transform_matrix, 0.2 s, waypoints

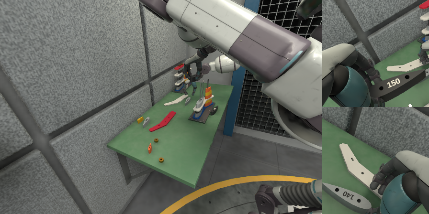R 838 -365 872, -4 11 -99, 95 31 0, 41, tips 21 28 154, 34 89 155, 9 89 155. L 665 -151 1114, 3 -12 -99, -99 -14 -1, 23, tips 22 -34 153, 35 -78 154, 10 -77 154. Base. Camera 137 640 1422, 65 -59 -49, -70 -71 -8
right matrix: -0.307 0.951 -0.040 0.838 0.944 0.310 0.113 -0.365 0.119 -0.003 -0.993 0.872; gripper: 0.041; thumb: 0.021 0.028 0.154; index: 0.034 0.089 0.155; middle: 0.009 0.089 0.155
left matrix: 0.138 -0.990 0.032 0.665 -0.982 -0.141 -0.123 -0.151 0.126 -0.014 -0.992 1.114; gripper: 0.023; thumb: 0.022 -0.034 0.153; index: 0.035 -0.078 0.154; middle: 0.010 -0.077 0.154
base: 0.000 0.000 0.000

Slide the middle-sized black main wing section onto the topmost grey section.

right matrix: -0.307 0.951 -0.040 0.839 0.944 0.310 0.112 -0.364 0.119 -0.004 -0.993 0.872; thumb: 0.021 0.027 0.154
left matrix: 0.208 -0.978 0.032 0.642 -0.970 -0.210 -0.125 -0.182 0.130 -0.005 -0.992 1.114; gripper: 0.008; thumb: 0.026 -0.069 0.140; index: 0.031 -0.059 0.147; middle: 0.008 -0.060 0.146
